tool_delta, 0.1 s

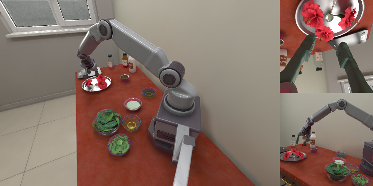R -330 390 713, -14 83 54, -94 -28 18, 41. Camera 1318, 0 62 78, 100 0 0

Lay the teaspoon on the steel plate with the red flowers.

done
